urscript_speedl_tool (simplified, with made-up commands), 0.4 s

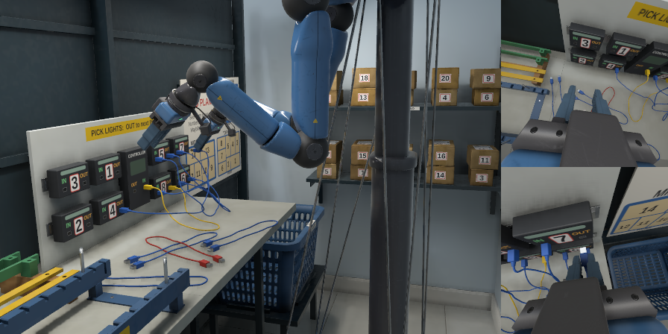R -208 269 1888, -57 80 20, 34 1 94, 15. L -262 162 1225, -66 71 23, 33 0 94, 34. Base. Camera 495, 0 19 98, 100 3 0

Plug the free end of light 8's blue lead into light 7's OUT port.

right: speedl(in_tool([0.024, 0.005, 0.009, -0.01, -0.09, -0.03]), a=5)
right: rq_move(255)
left: speedl(in_tool([0.000, 0.000, 0.000, 0.00, 0.00, 0.00]), a=5)
left: rq_move(163)
set_base([0.000, 0.000, 0.000])
